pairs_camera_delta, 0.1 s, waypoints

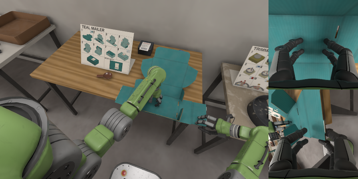R 378 192 724, -57 -1 82, 57 71 41, 32, tips 19 -24 146, 18 24 146, -18 24 147, -18 -24 146. L 111 77 828, 1 60 80, -95 -25 19, 56, tips 18 36 147, 18 -36 146, -18 -36 147, -18 36 146. Base. Camera 1506, 0 -60 -80

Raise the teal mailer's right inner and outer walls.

R: position x=-6 y=-29 z=-21 rotation rx=-3.0 ry=+1.8 rz=-5.1 grip=-1 thumb thumb_x=+0 thumb_y=+0 thumb_z=+0 index index_x=+0 index_y=+0 index_z=+0 middle middle_x=+0 middle_y=+0 middle_z=+0 ring ring_x=+0 ring_y=+0 ring_z=+0 | L: position x=-2 y=+9 z=+9 rotation rx=-0.4 ry=-0.6 rz=+0.1 grip=+12 thumb thumb_x=+0 thumb_y=+0 thumb_z=+0 index index_x=+0 index_y=-10 index_z=+2 middle middle_x=+0 middle_y=+1 middle_z=+0 ring ring_x=+0 ring_y=+6 ring_z=+2 | base forward=+0 left=+0 turn_left=+0.0
